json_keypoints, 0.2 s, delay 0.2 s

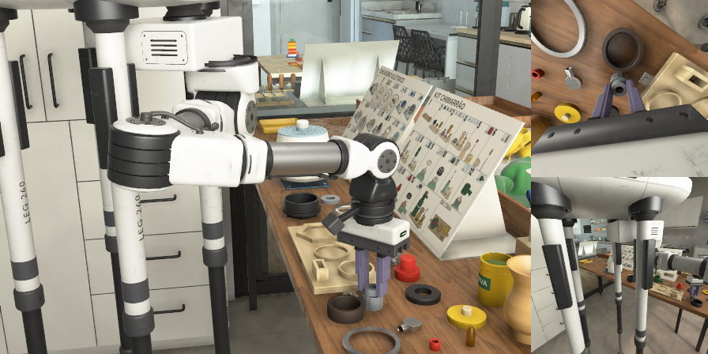R 548 -95 38, 1 1 -100, -94 34 -1, 25. Base. Camera 764 -1039 527, -38 88 -29, 92 38 -3
{"arm": {"points": [546.2, -96.2, 158.4, 569.1, -102.9, 38.6, 526.6, -87.4, 38.2]}, "base": [0.0, 0.0, 0.000]}

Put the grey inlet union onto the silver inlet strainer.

{"arm": {"points": [544.7, -87.1, 213.1, 563.4, -91.7, 93.3, 529.4, -80.7, 92.9]}, "base": [-0.1, 0.2, 0.000]}
